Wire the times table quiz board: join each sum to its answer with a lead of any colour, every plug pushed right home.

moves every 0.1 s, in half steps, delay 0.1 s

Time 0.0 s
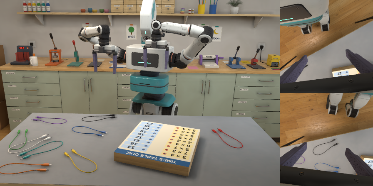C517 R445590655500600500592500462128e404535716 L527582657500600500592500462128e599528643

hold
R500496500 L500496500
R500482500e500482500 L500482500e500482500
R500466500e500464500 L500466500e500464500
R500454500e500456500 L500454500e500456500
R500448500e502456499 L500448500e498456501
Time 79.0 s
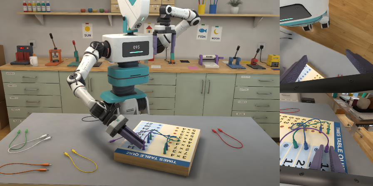C517 R506643514580553472467500406020e413590595 L540560663500600500585500553128e592505715

R464458513501500502507
R462444518505498511500
R466436523507498521500
R473436524511498535500
R476446525514498548500
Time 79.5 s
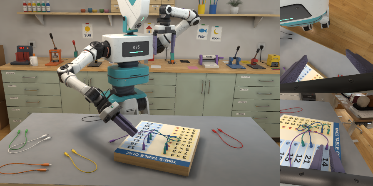C517 R497629519573563474467499405024e401578594 L540560663500600500585500553128e592506715

R472464527515498555500
R470488530516498556500
R467512534516500558500
R465530539516498558500
R461540541518498558500
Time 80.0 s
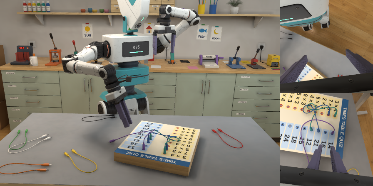C517 R487625529526596488470497405027e414562587 L540560663500600500585500553128e592505715

R461542541518498558500
R462542543518498558500
R462542543518498558500
R460542543517498556500
R458544544517498554500
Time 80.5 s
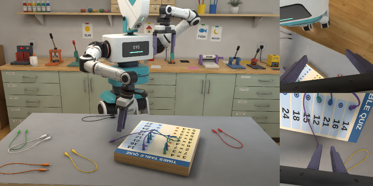C517 R477637541473596506473498404027e438563585 L540560663500600500585500553128e592505715

R458544544515498546500
R460542543512498534500
R469534533507498521500
R479522522502500510500
R491510510
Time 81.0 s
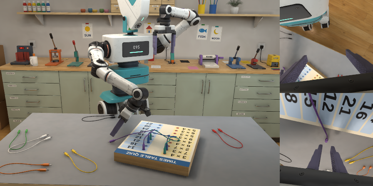C517 R468646550448584514475500403027e448569588 L540560663500600500585500553128e592505715

hold
hold
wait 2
R502512499497500482500
R502522499491500465500
R499526498489500455500
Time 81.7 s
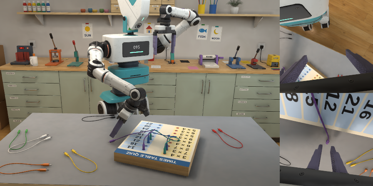C517 R467649551455588512474500403027e443569587 L540560663500600500585500553128e592506715

R503530497488500451500
R504534498491502463500
R502536499494502476500
R502534499497500488500
R499526498500500496473
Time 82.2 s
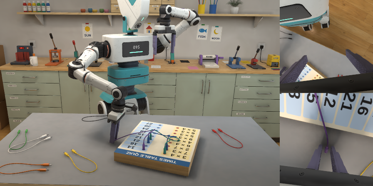C517 R468658550486599503474500403027e416571588 L540560663500600500585500553128e592506715

R500514500
hold
hold
hold
hold
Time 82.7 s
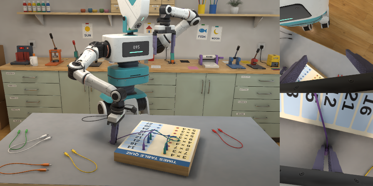C517 R468660551487599504474500403011e417572588 L540560663500600500585500553128e592505715

hold
hold
R505488496499500498500
R514468492496500495500
R527436491493502488500
R539412490491504478500
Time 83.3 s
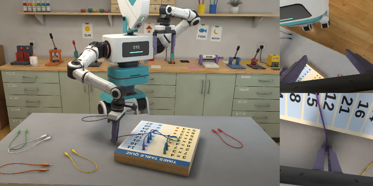C517 R471652549492600500473498404011e414569588 L540560663500600500585500553128e592506715

R549400488487506469500
R556402484485508465500
R567410480484508463500
R581420476486506462500
R590430470485506461500
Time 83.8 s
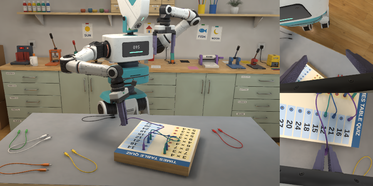C517 R486629545520597487466494406011e406563589 L540560663500600500585500553128e592506715

R592438467485506461500
R597452463485506461500e517504495
R601470457485506461500e525510493
R601490452485506461500
R597512452485506461500
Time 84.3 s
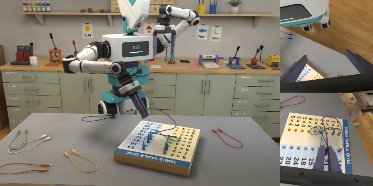C517 R513616534552581473459496409011e410564588 L540560663500600500585500553128e592506715

R585540455485506461500
R571564463486506462500
R554580473489504470500
R537584480493502479500
R522572486
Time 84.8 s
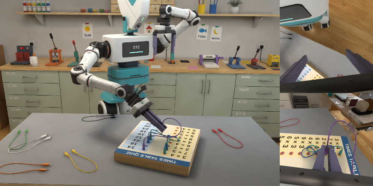C517 R533630524573557463455500411011e420578589 L540560663500600500585500553128e592506715

R516552491498502496500
R518530492
R521514493
R517506495
R513502494
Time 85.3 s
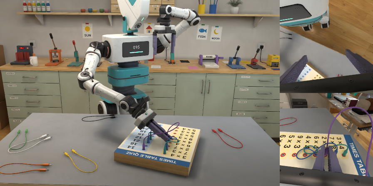C517 R538640521575554461454500411011e428586591 L540560663500600500585500553128e592506715

hold
R503500501
hold
hold
R499506498
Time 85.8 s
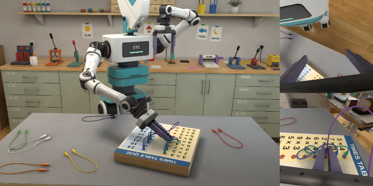C517 R540640521575554461454500411011e431586591 L540560663500600500585500553128e592506715

R499514498
R500518500
R500516500
hold
R500512500
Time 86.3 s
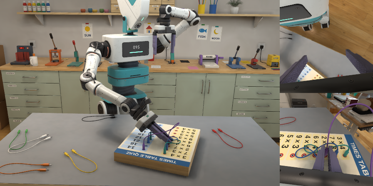C517 R539642521575554461454500411011e431587591 L540560663500600500585500553128e592506715

hold
hold
R498516501
R496526502
R496534502
R494542502
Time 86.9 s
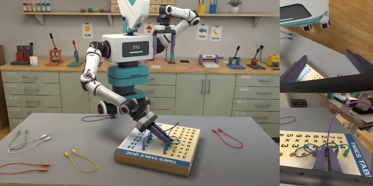C517 R539643521576553461454500411011e432589592 L539559664500600500585500553128e592506715

R494540502
hold
R494536502503498507500
hold
hold
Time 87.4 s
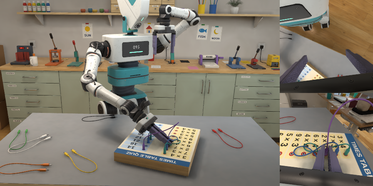C517 R539644521576552461454500411011e432589592 L539560664500600500585500553128e592506715

R496526502
R496518502
R498508501
R498500501
R498498501
